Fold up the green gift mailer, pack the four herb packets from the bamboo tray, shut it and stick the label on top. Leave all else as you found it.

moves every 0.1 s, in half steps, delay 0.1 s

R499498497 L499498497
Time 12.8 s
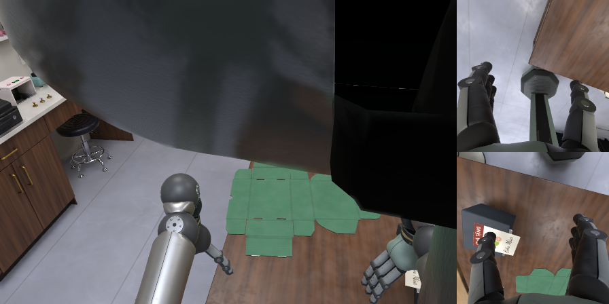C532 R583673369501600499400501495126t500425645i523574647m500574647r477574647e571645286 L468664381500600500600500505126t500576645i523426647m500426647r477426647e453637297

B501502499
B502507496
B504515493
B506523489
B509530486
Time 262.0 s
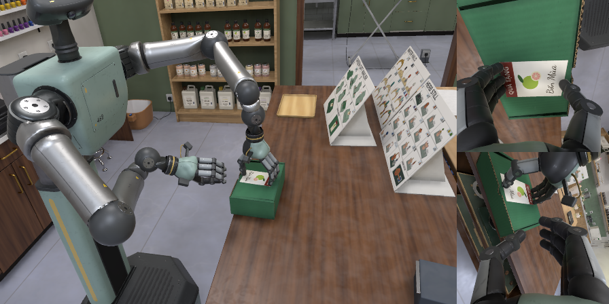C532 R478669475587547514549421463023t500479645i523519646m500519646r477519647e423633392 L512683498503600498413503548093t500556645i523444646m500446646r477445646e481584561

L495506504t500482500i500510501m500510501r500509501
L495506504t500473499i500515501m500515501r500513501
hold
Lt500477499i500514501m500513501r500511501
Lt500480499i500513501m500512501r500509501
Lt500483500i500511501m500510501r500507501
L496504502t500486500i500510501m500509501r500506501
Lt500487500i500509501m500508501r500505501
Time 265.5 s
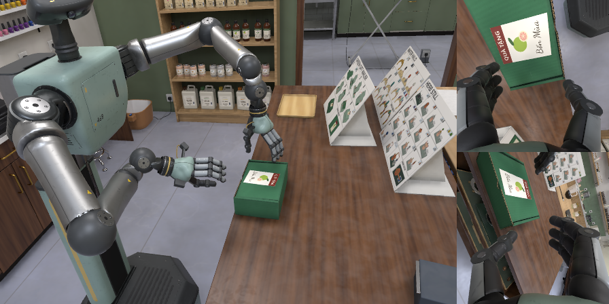C532 R476665468587548514549421463060t500461645i523539647m500538647r477539647e414630382 L518669520506599488426512566108t500563645i523438647m500438647r477437647e475576588

R489486479 L496470589490530494500
R488486481 L496470589490530494500e454490585
R489488484e491454473 L496472589490530496500
R489488484e515424479 L496472589490530496500
R492492483e522428488 L499478570492524495500
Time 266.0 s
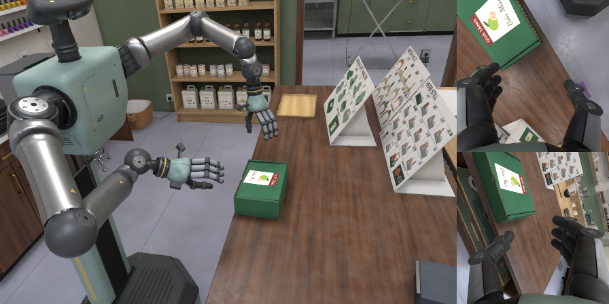C532 R475661462587547515549421463064t500459645i523540647m500540647r477540647e411618375 L518661544506597477448523582109t500564645i523438647m500438647r477437647e462574612

Re512462496 L499490532
R494500499
L498498496502500501500
hold
hold
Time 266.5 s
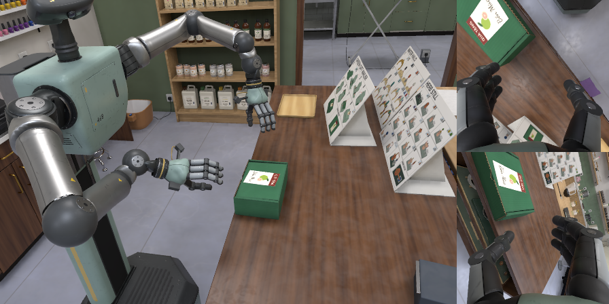C532 R474661460587548514549421463064t500459645i523540647m500540647r477540647e412614374 L518660548506597475453525584109t500564645i523438647m500438647r477437647e459574616

hold
hold
L498496499
hold
hold
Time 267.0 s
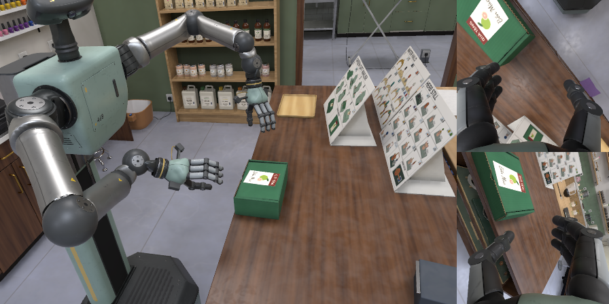C532 R474661461587548514549421463064t500459645i523540647m500540647r477540647e413614374 L518660548506597475453525584109t500564645i523438647m500438647r477437647e459574616

hold
hold
hold
hold
hold
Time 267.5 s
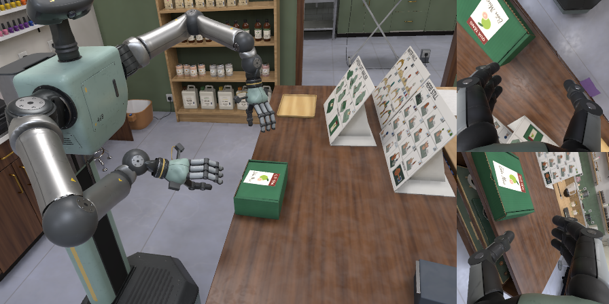C532 R474661461587548514549421463064t500459645i523540647m500540647r477540647e413614374 L518660548506597475453525584109t500564645i523438647m500438647r477437647e459574616

hold
hold
hold
hold
hold
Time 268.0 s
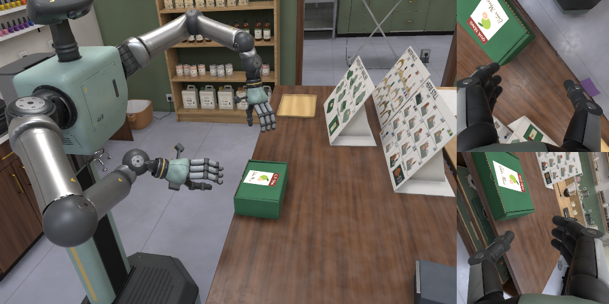C532 R474661461587548514549421463064t500459645i523540647m500540647r477540647e413614374 L518660548506597475453525584109t500564645i523438647m500438647r477437647e459574616

done
